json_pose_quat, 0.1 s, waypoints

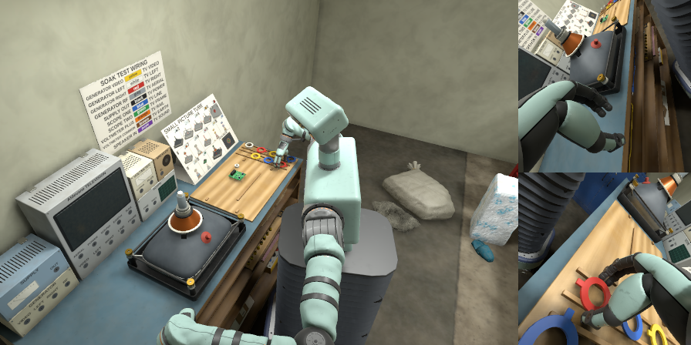R 236 -506 804, 0 0 -100, 46 89 0, 50, tips 13 8 105, 20 70 105, 5 71 105. L 378 464 953, -1 0 -100, -37 93 0, 36, tips 13 -15 104, 20 -63 106, 6 -64 105. Base. Camera 133 874 1868, 12 -77 -63, -99 -16 0
{"right": {"position": [0.236, -0.506, 0.804], "rotation": [0.000, 0.237, 0.972, 0.000], "gripper": 0.050, "thumb": [0.013, 0.008, 0.105], "index": [0.020, 0.070, 0.105], "middle": [0.005, 0.071, 0.105]}, "left": {"position": [0.378, 0.464, 0.953], "rotation": [0.004, 0.190, -0.982, 0.000], "gripper": 0.036, "thumb": [0.013, -0.015, 0.104], "index": [0.020, -0.063, 0.106], "middle": [0.006, -0.064, 0.105]}, "base": [0.000, 0.000, 0.000]}

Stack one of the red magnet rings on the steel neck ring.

{"right": {"gripper": 0.041, "thumb": [0.013, 0.012, 0.105], "index": [0.020, 0.065, 0.105], "middle": [0.005, 0.066, 0.105]}, "left": {"position": [0.378, 0.465, 0.953], "rotation": [0.004, 0.189, -0.982, 0.000], "middle": [0.005, -0.064, 0.105]}}
